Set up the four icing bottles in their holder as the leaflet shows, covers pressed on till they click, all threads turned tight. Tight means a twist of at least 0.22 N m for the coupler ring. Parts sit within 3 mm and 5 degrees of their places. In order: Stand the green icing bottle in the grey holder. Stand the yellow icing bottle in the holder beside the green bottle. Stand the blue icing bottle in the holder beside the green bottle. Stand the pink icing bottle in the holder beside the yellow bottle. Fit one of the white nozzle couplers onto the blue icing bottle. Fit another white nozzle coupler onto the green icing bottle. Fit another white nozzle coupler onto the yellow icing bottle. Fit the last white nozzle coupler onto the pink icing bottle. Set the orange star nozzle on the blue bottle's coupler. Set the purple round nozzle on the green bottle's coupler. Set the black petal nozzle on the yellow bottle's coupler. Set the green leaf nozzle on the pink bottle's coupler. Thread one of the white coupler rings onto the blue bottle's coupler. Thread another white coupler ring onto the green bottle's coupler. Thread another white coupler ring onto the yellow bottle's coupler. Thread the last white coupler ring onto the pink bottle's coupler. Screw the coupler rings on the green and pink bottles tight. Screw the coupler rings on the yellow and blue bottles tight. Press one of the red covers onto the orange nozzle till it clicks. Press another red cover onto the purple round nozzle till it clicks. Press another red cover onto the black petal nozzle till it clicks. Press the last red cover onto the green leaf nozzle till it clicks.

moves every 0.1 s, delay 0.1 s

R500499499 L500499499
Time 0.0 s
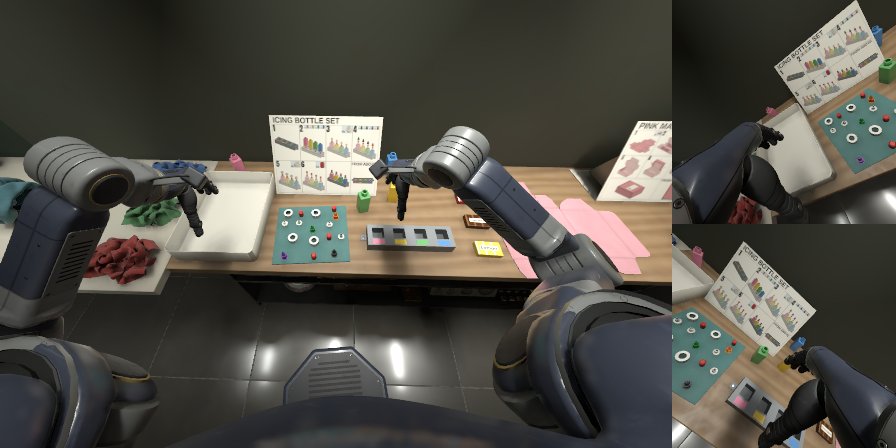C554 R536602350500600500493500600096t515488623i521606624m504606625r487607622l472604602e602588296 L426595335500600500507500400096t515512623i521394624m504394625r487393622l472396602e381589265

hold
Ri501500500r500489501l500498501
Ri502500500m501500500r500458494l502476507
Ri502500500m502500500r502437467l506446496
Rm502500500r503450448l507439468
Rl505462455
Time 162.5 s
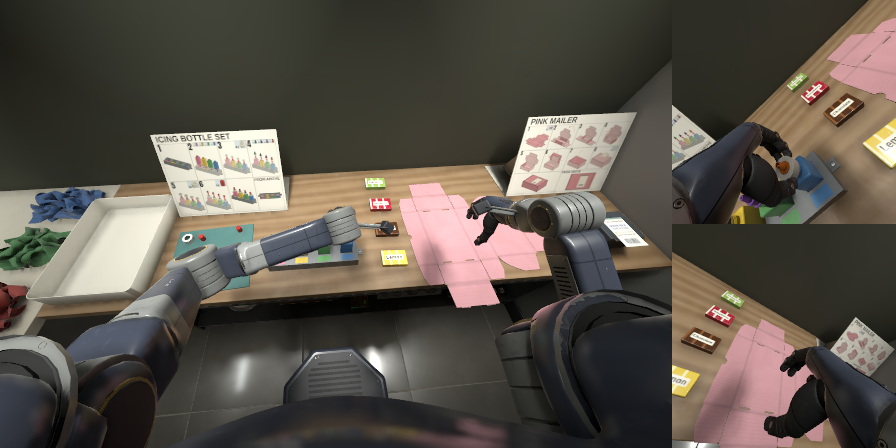C554 R591620339500600500519500598068t515505625i524588625m506589625r490541566l479539560e605604245 L507643349499600500486500401026t515475624i524434625m506433625r489457556l478458551e430604301

L499502498499543500500t503476492
L498502498500545499500i498513496m500512495
L498501499500545499500t502476492
L498501499499540499500t501475492m500512496
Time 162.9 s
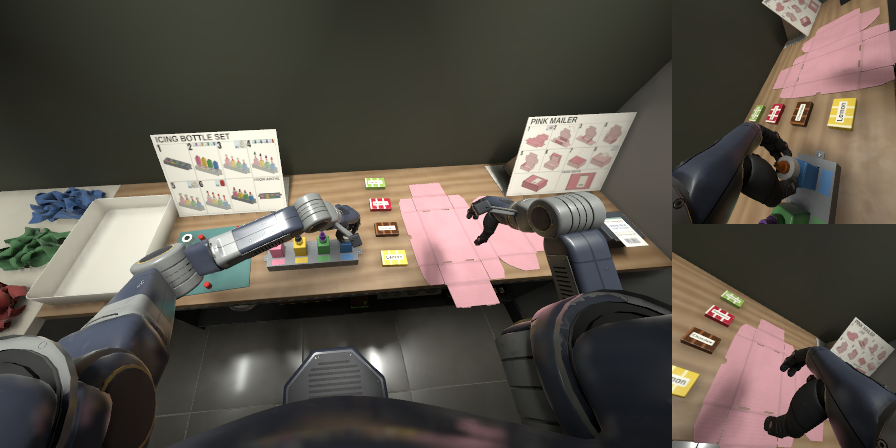C554 R591620339500600500519500598068t515505625i524588625m506589625r490541566l479539560e605604245 L507644349499600500423500437026t516474624i523434625m506433625r489457556l478458551e415598300

L498501499499529499500
L499502499500519500500
L499503498500516500500
L498502498499516500500
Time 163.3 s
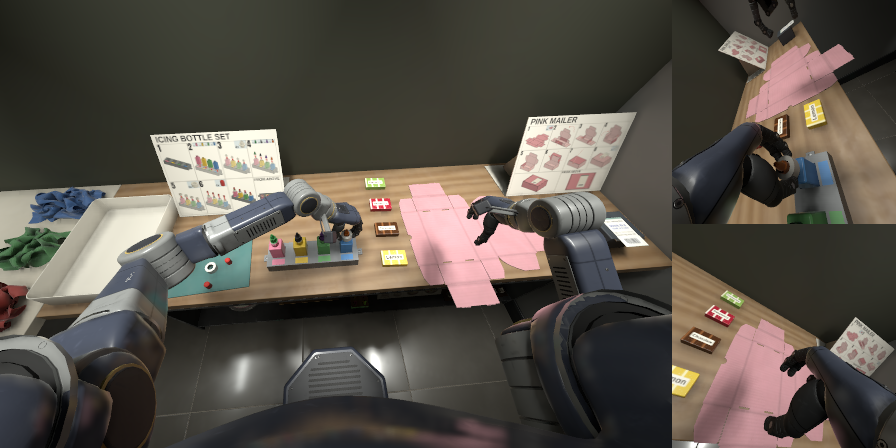C554 R591620339500600500519500598068t515505625i524588625m506589625r490541566l479539560e605604245 L507644349500600501405500467026t516474624i523434625m506433625r489457556l478458551e414594303

L498503499499515500500
L498503499499518501500t501476492
L497503498499530501500
L497504499499540501500
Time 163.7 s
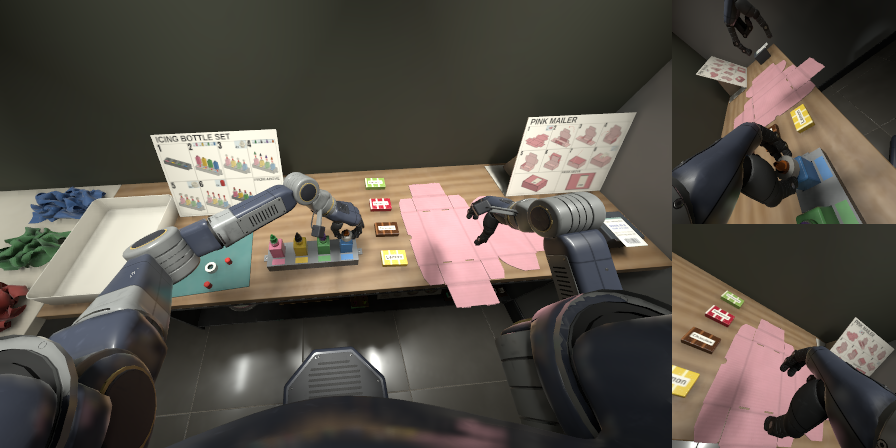C554 R591620339500600500519500598068t515505625i524588625m506589625r490541566l479539560e605604246 L507644349500600500400500500026t516474624i523433625m506433625r489457556l478458551e419592306

L497503499500545501500
L497503499500546500500
L497503499499546501500
L497503499499546501500t500477493
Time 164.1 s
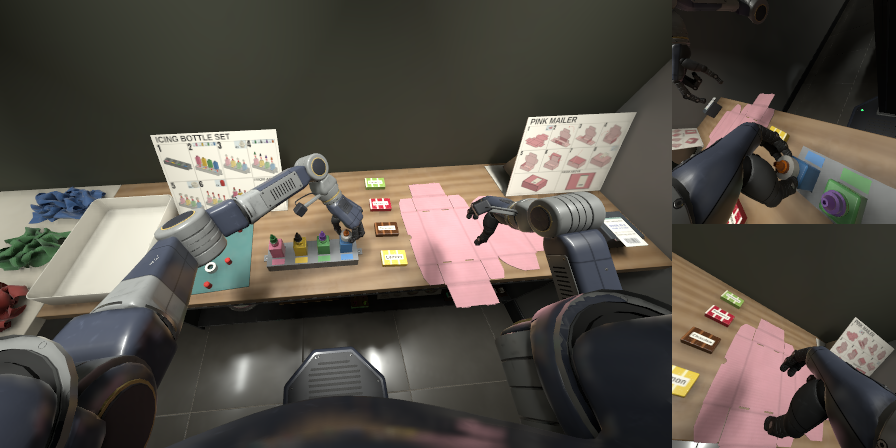C554 R591620339500600500519500598068t515505625i524588625m506589625r490541566l479539560e605604245 L506644349501600501422500563026t515474624i523433625m505433625r489457556l478458551e435586314

L498503499499546501500
L498503499500545501500
L498502498500532501500
L498502498500514501500
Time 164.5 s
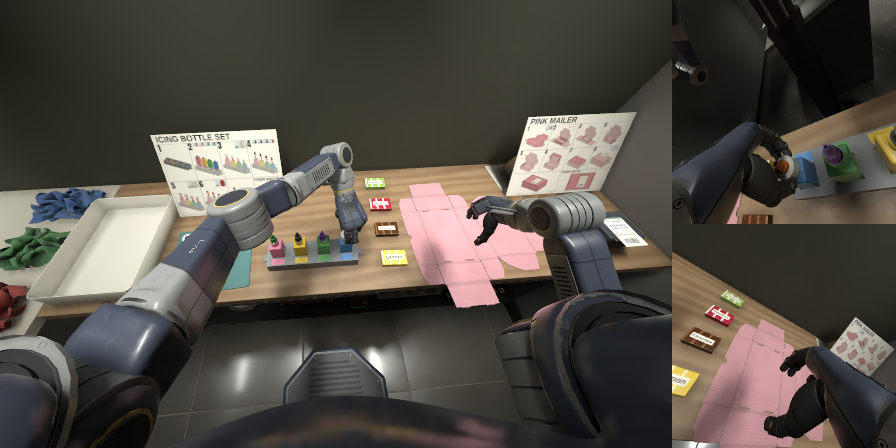C554 R591620339500600500519500598068t515505625i524588625m506589625r490541566l479539560e605604246 L506644349501600500473500596026t515474624i523434625m505433625r489457556l478458551e459578316

hold
hold
L498499499500500500500
hold
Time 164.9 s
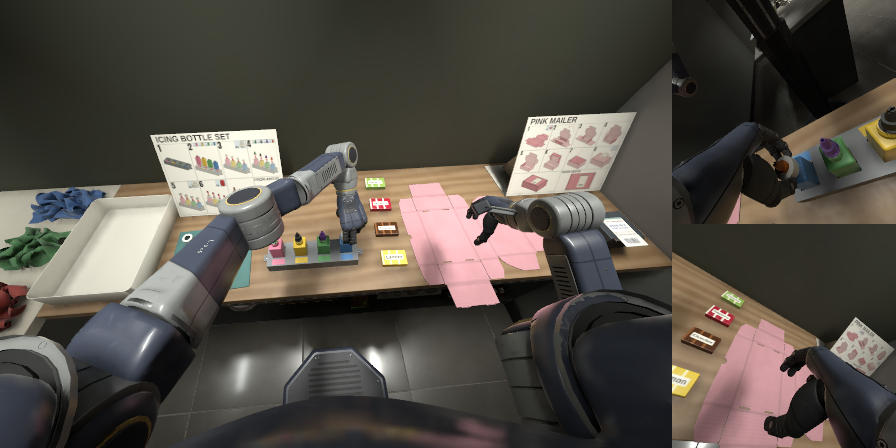C554 R591620339500600500519500598068t515505625i524588625m506589625r490541566l479539560e605604246 L506644349501600500476500597026t514474624i523434625m505433625r489457556l478458551e461577316

L499500498
hold
hold
hold
L499499498500500500500
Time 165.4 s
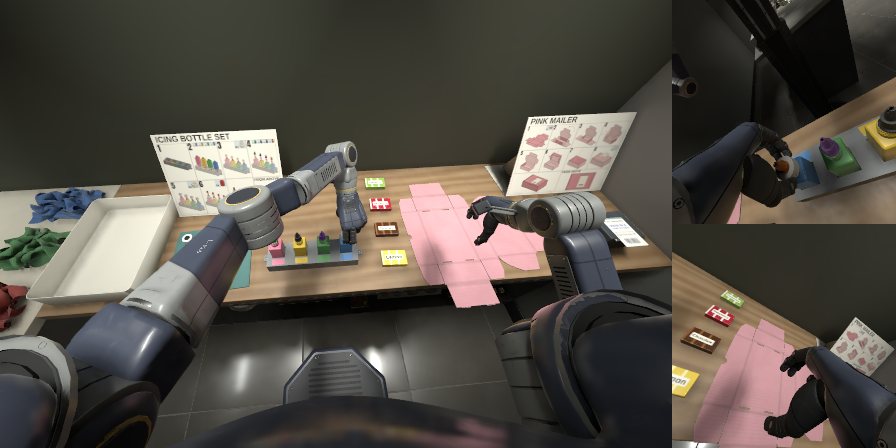C554 R591620339500600500519500598068t515505625i524588625m506589625r490541566l479539560e605604245 L506644349502600500476500597026t514474624i523434625m506433625r489457556l478458551e461577316

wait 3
L498501498500499501500t501483496i499509498m500509497
L498503497500498501500t500495499i500503499m500503499
L498502497500496501500t500501500i500499500m500499500
L498502498500492501500t500502500i500497500m500498500
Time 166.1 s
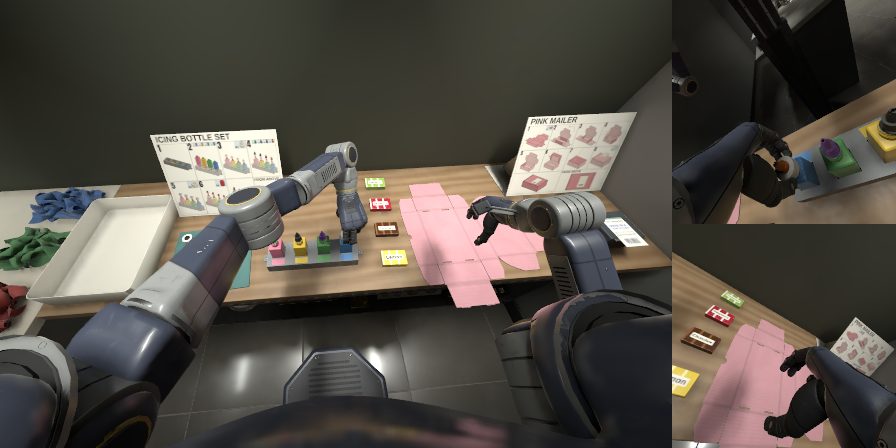C554 R591620339500600500519500598068t515505625i524588625m506589625r490541566l479539560e605604245 L506644349501600500474500597027t514475624i524434625m505433625r489457556l478458551e460577316

L498503499500478500500t500502500i500496500m500496500
L498501499500462500500t501503500i500495500m500495500
L498498498500452500500t501511500i500488500m500489500r500501502l500501501e437525490
L498497497501449499500t501509500i500490500r500502506l501502505
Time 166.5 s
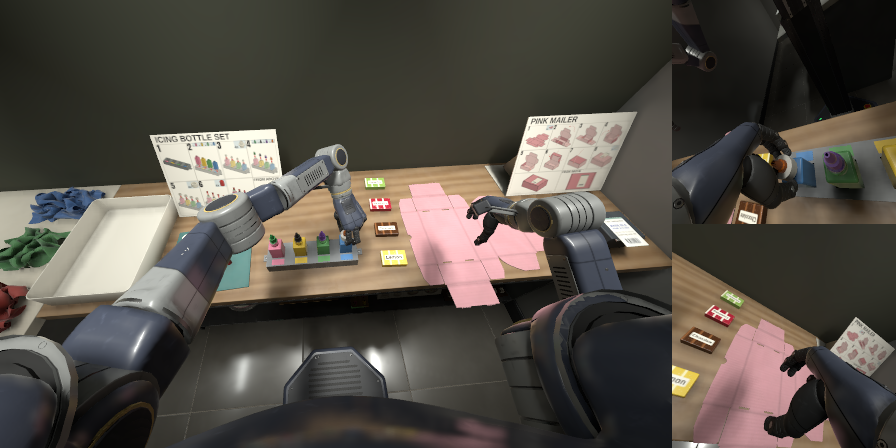C555 R591620339500600500519500598068t515505625i524588625m506589625r490541566l479539560e605604245 L506645349499600500437499577036t514479624i524428625m505427625r489457556l478458551e439586314

L499490497500463499500m501494500r500502504l500501504
L500479498500484499500r500502506l500500504
L494471498500494499500r500501505l501501504e486492501
L484466498500495499500e478489499
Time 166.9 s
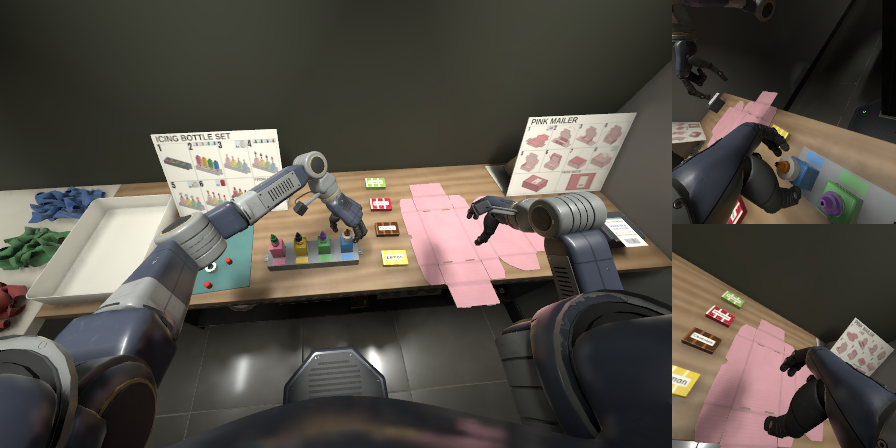C554 R592620339500600500519500598068t515505625i524588625m506589625r490541566l479539560e605604245 L506639349500600500410500543053t515487624i524419625m506419625r490460562l478460556e427589311

L469472496500493500500l501501503
L455484493500490500500r500500501
L448492492499488500500
L448496493499488500500e462507473
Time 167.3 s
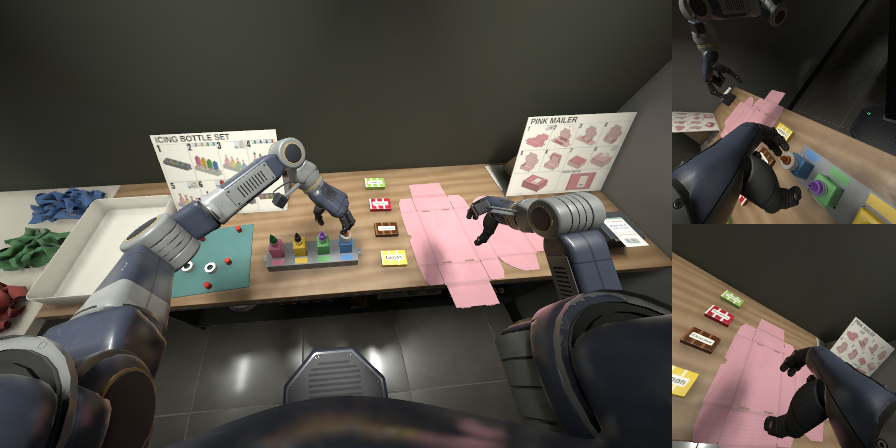C554 R591620339500600500519500598068t515505625i524588625m506589625r490541566l479539560e605604245 L493629347500600501406500533053t515487624i524419625m506419625r490460565l479461559e415589306

L449499493499488500500e465505472
L450500493499489500500e469507469
L450501494500489500500e474507468
L449502493500489500500e477507467
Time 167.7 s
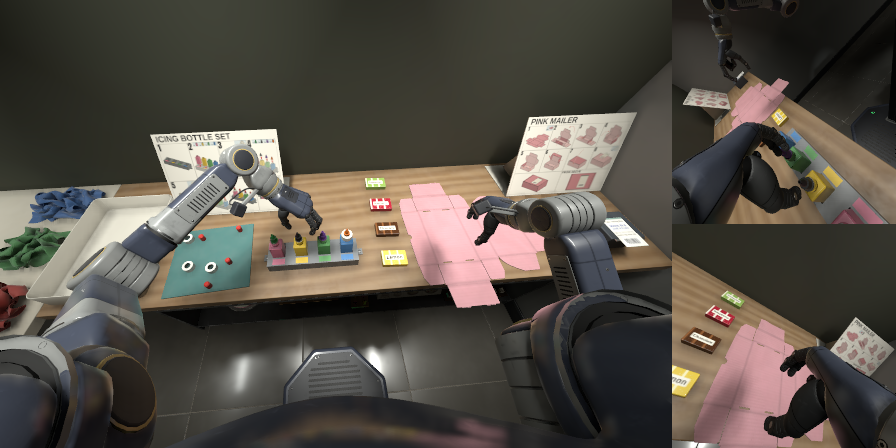C554 R591620339500600500519500598068t515505625i524588625m506589625r490541566l479539560e605604245 L468628344501600500401501513053t515487624i524419625m506419625r490460566l479461560e396593289

L448504493499488500500e480506468
L449505493499488501500e483505469
L450505493500489501500e486504470
L450506493500489500500e488504470
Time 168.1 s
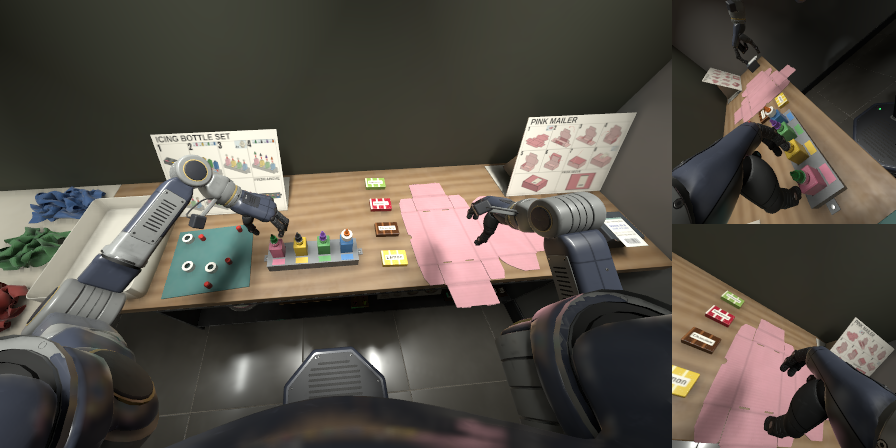C554 R591620339500600500519500598068t515505625i524588625m506589625r490541566l479539560e605604245 L445630342500600499400500494053t515487624i524419625m506419625r490460566l479461560e389596274

L450508494500488500500e490503472
L450509494500488501500
L450509493499488501500
L451510493499488500500
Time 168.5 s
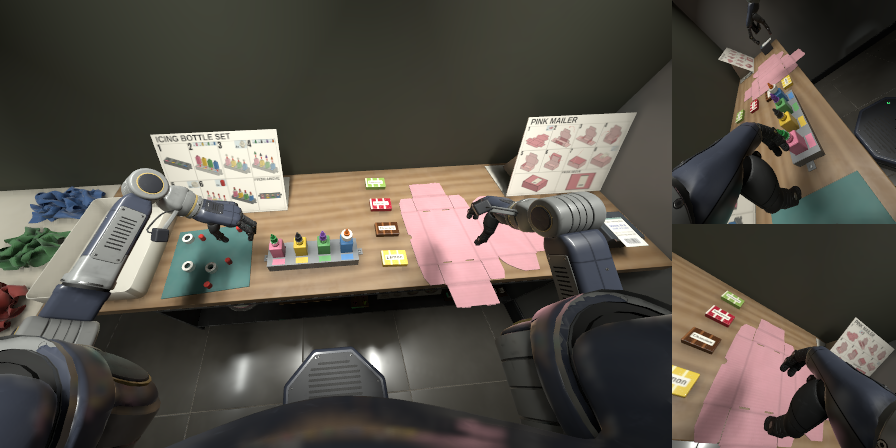C554 R591620339500600500519500598068t515505625i524588625m506589625r490541566l479539560e606604245 L423634340500600500403500476053t515487624i524419625m506419625r490460566l479461560e385597262

L452513494500489500500e496500482
L452515494500489501500e496499485
L452516494500488501500e498500487
L453519494500488500500e500501490
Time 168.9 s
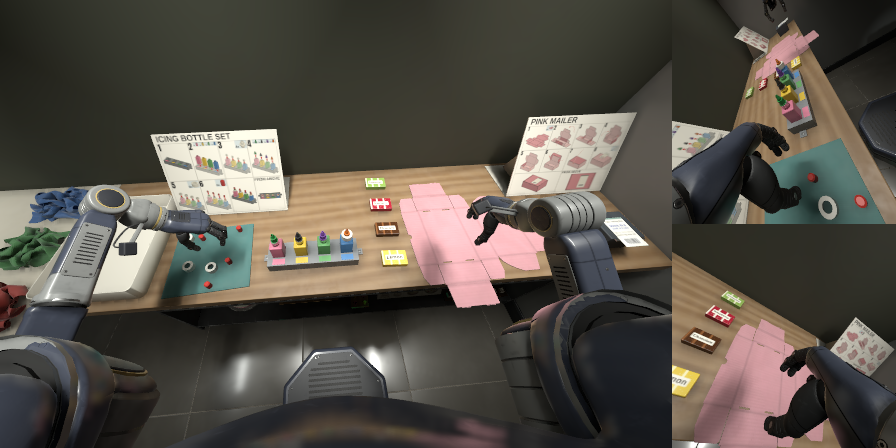C554 R591620339500600500519500598068t515505625i524588625m506589625r490541566l479539560e606604245 L401640337501600499409500459053t515487624i524419625m506419625r490460566l479461560e384598255

L456523494500488500500e500501493
L458526494500488501500
L464530495500488501500
L472533496500489501500
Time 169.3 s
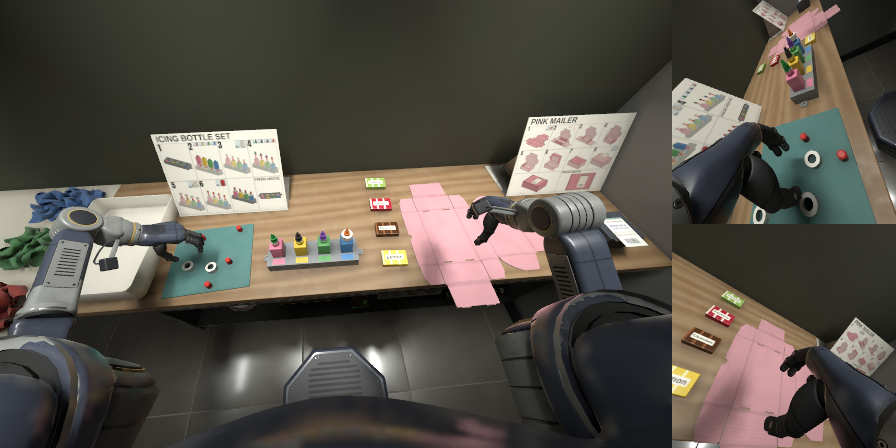C554 R592620339500600500519500598068t515505625i524588625m506589625r490541566l479539560e606604246 L384649335501600499417500445053t515487624i524419625m506419625r490460566l479461560e384598253

L482530497500490501500
L491524498500492501500
L497516499500495501500
L500508499
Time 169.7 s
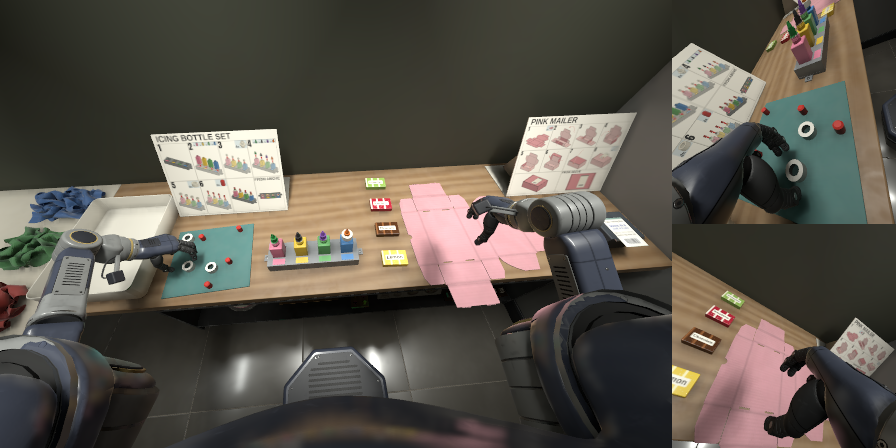C554 R592620339500600500519500598068t515505625i524588625m506589625r490541566l479539560e606604245 L375664334501600499427500432053t515487624i524419625m506419625r490460566l479461560e387602253

L501503499
hold
hold
hold
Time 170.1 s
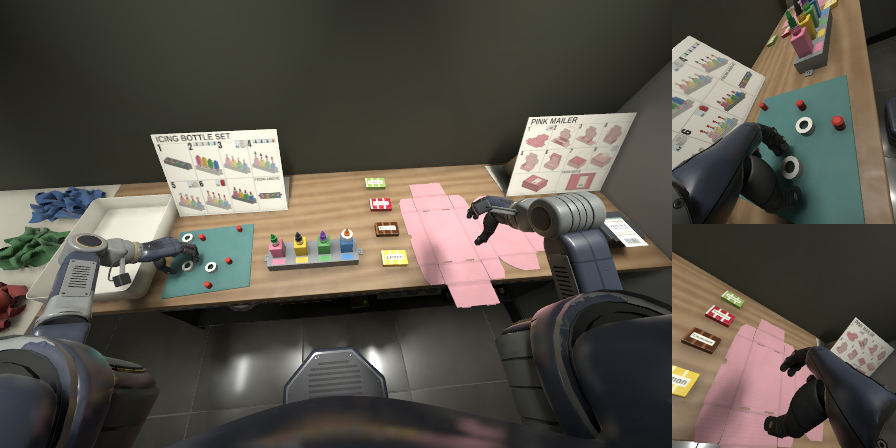C554 R591620339500600500519500598068t515505625i524588625m506589625r490541566l479539560e606604245 L375665334500600499427499431053t515487624i524419625m506419625r490460566l479461560e388603253

hold
hold
L502499499
hold
L501499499
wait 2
L501507500t500494500i500506500m500506500
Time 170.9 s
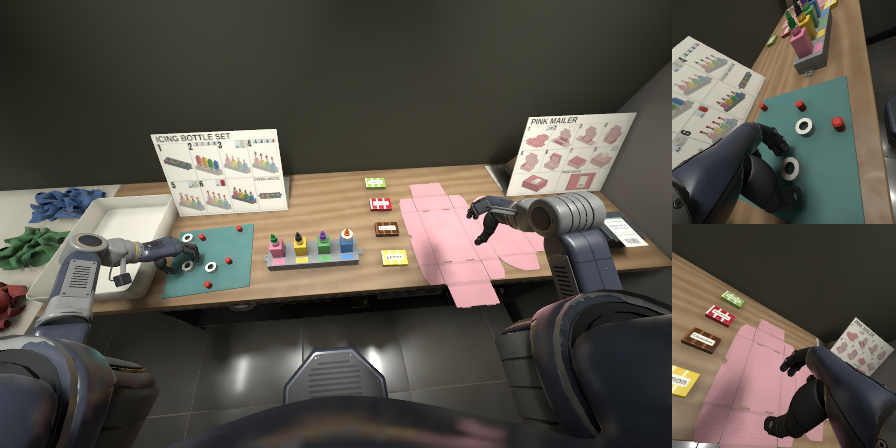C554 R591620339500600500519500598068t515505625i524588625m506589625r490541566l479539560e606604246 L375665334500600499427499431053t515487624i524419625m506419625r490460566l479461560e388603253

L501514501501500500500t500488500i500512500m500512500
L501511501t500488500i500512500m500512500
Lt500490500i500511500m500511500
Lt500498500i500505500m500506500
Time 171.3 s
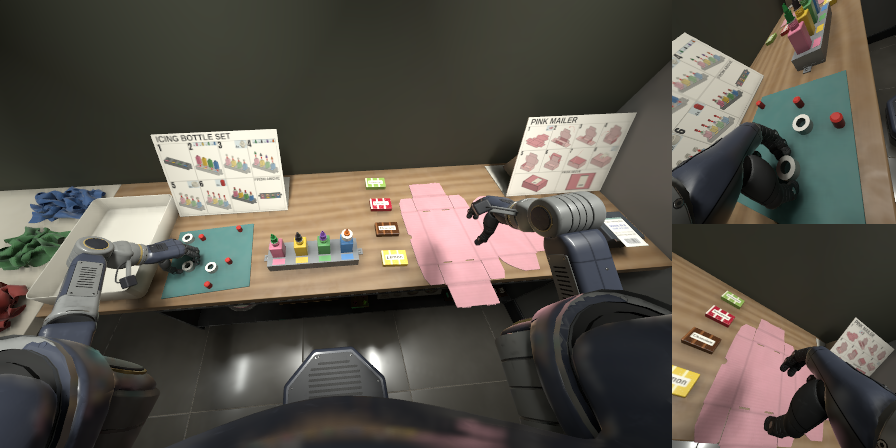C554 R591620339500600500519500598068t515505625i524588625m506589625r490541566l479539560e606604245 L375669335501600499427500431031t515477624i524431625m506431626r490460566l479461560e389604254

Lt501496499i499502499m500503499
Lt502481494i498507497m499507496r500499498l500499498
Lt503469489i498513496m499512494r500500497l501500497
L501497499500499500500t503467488i498516496m499514494l501500497e497497499
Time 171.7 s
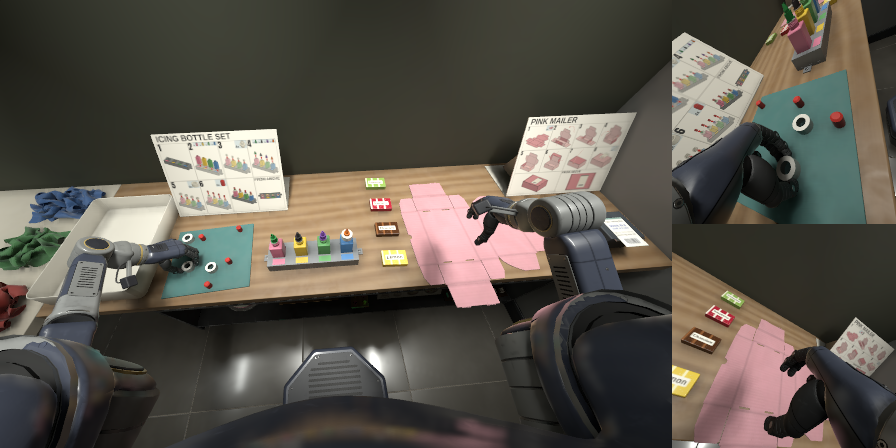C554 R591620339500600500519500598068t515505625i524588625m506589625r490541566l479539560e606604246 L375669335500600499427500431029t515476624i523432625m506433625r490460565l479461559e389604254

L503488499500497500500t503468488i498518495m500516494r500500497l501499497
L506478499500493500500i498519494m500517493r500500497l501500498
L517470501500489500500t503469488i498518494l500500498
L529464502500486500500t502471490i498516495m499515495r500499497l500500498
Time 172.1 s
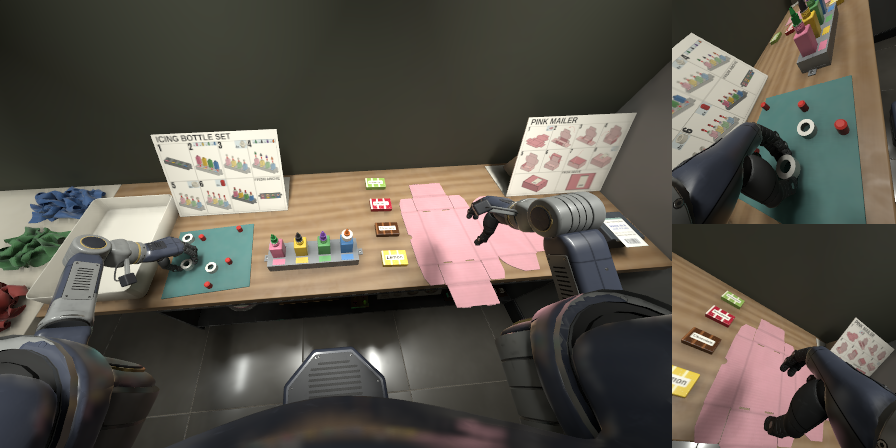C554 R592620339500600500519500598068t515505625i524588625m506589625r490541566l479539560e606604245 L378663335500600499433500426026t515474624i524433625m506433625r490460561l479460555e389605248

L537465503500484500500t502473491i498515496m499513495r500499497l500500498e507507479
L542470504500484499500t502474492i498514496m499512495l500499498e508508484
L545473505500484499500t502476492i498513496m500511495r500499498l500499498e510509490
L546476505500484500500t502478494i498512497m500511496r500499498
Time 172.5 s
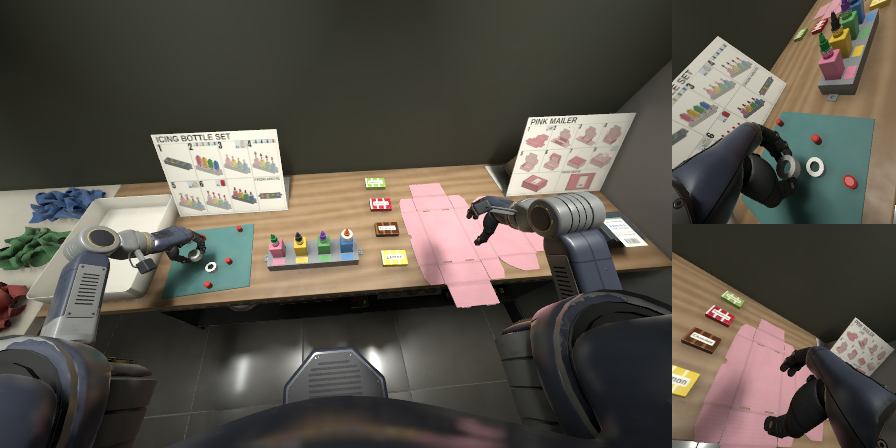C554 R591620339500600500519500598068t515505625i524588625m506589625r490541566l479539560e606604246 L394648337501600499452500412027t515475624i524433625m506434625r490459558l478460553e393608241

L546478505500484500500t502479494i498511497m500510496l500499499
L547479505500484499500r500499499l500499499
L548481504500484499500
L548483504500484500500
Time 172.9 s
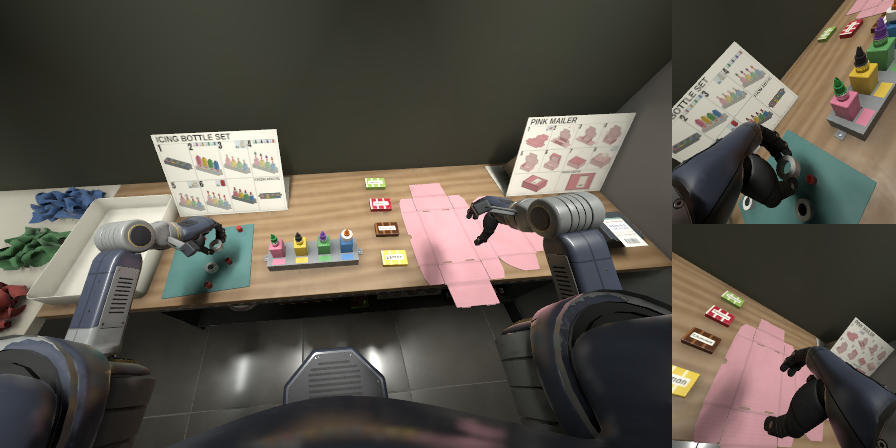C554 R591620339500600500519500598068t515505625i524588625m506589625r490541566l479539560e605604246 L415639340501600500475500403027t515475624i523433625m506433625r490458556l478458551e398613243

L548484505500484500500t502476493i499513496m500511496e509507525
L548485505500484500500e509505531
L549486505500484500500e511504538
L549487505500483500500e513501544
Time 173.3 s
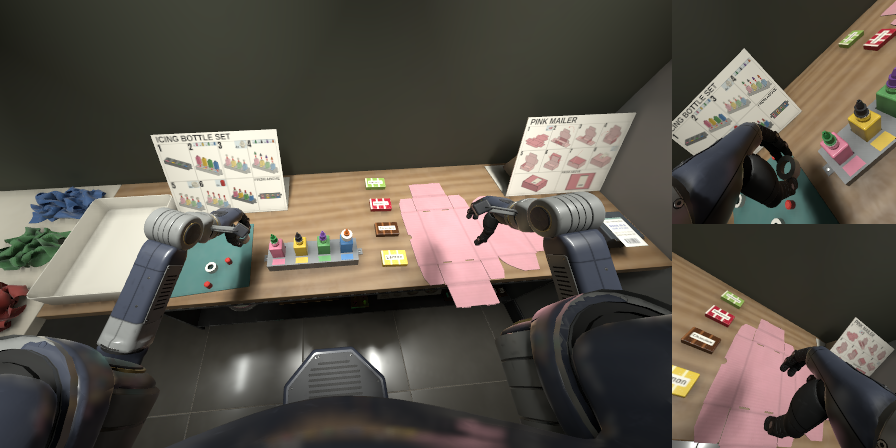C554 R591620339500600500519500598068t515505625i524588625m506589625r490541566l479539560e605604246 L434633342500600500496500400027t515475624i524433625m506434625r490458556l478458551e401616252

L549489505500483500500e516498549
L550490505500484500500e520495552
L551492504500484499500e526492552
L551494505501484500500e533490550
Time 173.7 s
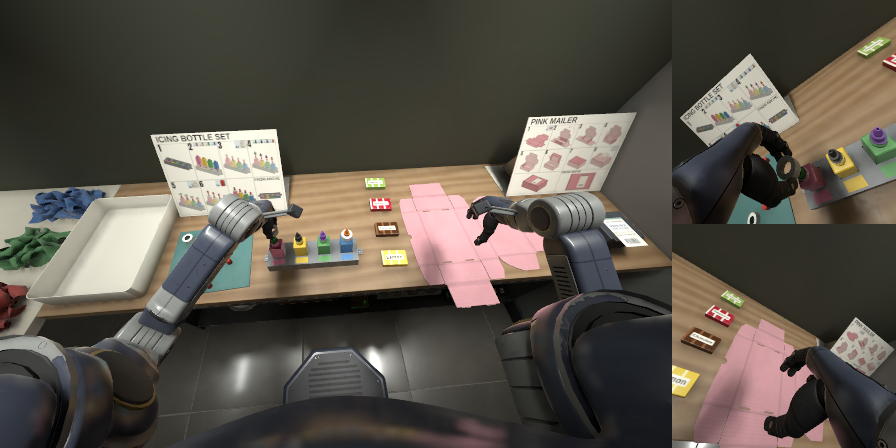C554 R591620339500600500519500598068t515505625i524588625m506589625r490541566l479539560e605604245 L458628344500600500524500403027t515475624i524433625m506434625r490458556l478458551e412614279

L551497505501485500500e539489546
L550501504500485500500e543489538
L544510503500484500500e542492526
L535519502500485499500e536497514
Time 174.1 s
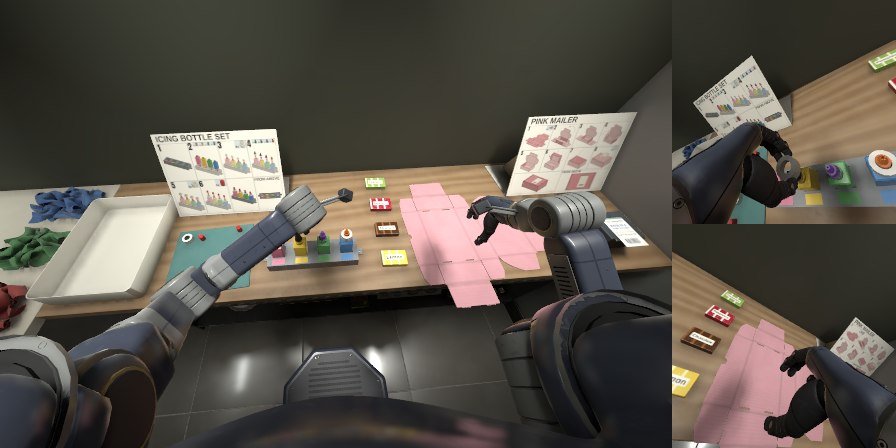C554 R591620339500600500519500598068t515505625i524588625m506589625r490541566l479539560e605604245 L480627347500600500547500412027t515475624i524433625m506434625r490458556l478458551e430609295

L520522501501487499500
L506520500501490500500
L499513498500495500500
L498507498
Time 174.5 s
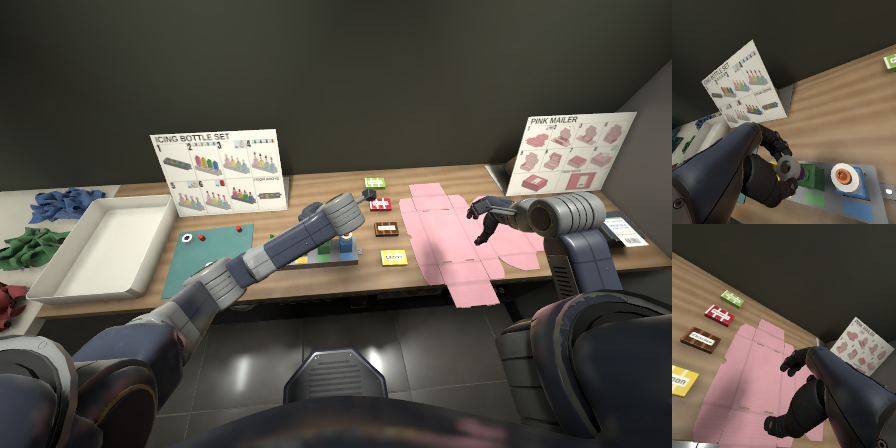C554 R591620339500600500519500598068t515505625i524588625m506589625r490541566l479539560e605604245 L488636347500600500562501422027t515475624i524433625m506434625r490458556l478458551e437611295

L499503499500500499500
hold
hold
hold
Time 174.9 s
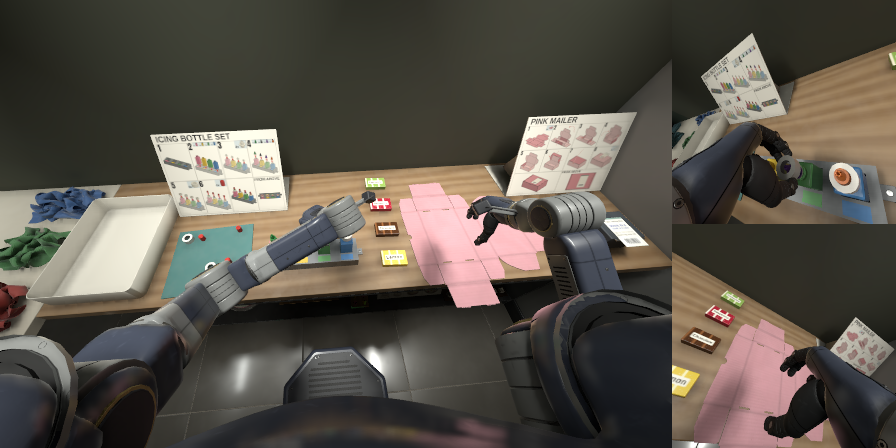C554 R591620339500600500519500598068t515505625i524588625m506589625r490541566l479539560e605604245 L488638347501600500563500422027t515475624i524433625m506434625r490458556l478458551e437611295

hold
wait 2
L498499499
L497499498
L498500498
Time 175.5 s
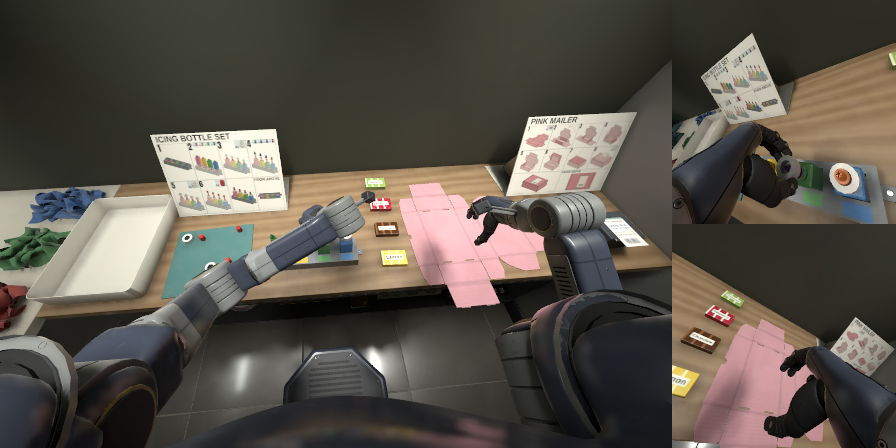C554 R591620339500600500519500598068t515505625i524588625m506589625r490541566l479539560e605604245 L487638347501600500563500422027t515475624i524433625m506434625r490458556l478458551e436611295

hold
hold
hold
L500503499
L501511499
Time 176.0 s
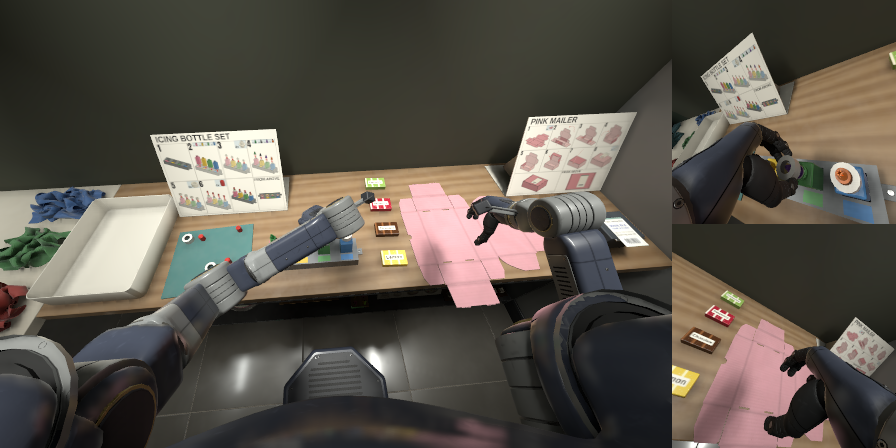C554 R591620339500600500519500598068t515505625i524588625m506589625r490541566l479539560e605604245 L488638347501600500563500422027t515475624i524433625m506434625r490458556l478458551e437611294

L500514499500509500500
L499510500500524500500
L499505500500534500500
L499503498500537500500
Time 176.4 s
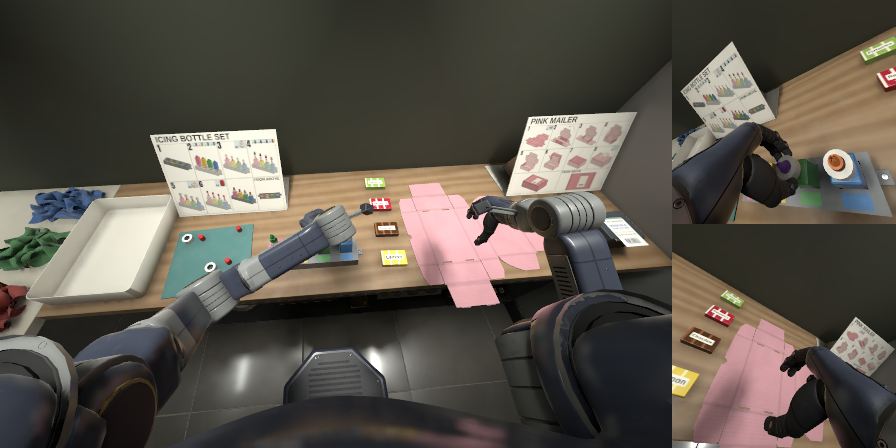C554 R591620339500600500519500598068t515505625i524588625m506589625r490541566l479539560e605604245 L488643348500600500535500407027t515475624i524433625m506434625r490458556l478458551e429614289

L499502498500538500500
L499501499500538499500
L500501499500540499500
L500502499500543499500
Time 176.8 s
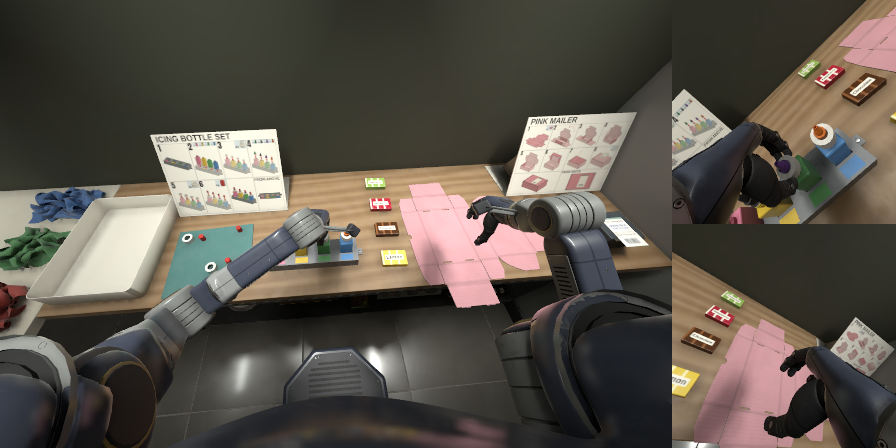C554 R591620339500600500519500598068t515505625i524588625m506589625r490541566l479539560e605604245 L488644348500600500477500403027t515475624i524433625m506434625r490458556l478458551e418615282

L499502498500545500500
L499503498500545500500
L499503499499545500500
L499503499499545500500
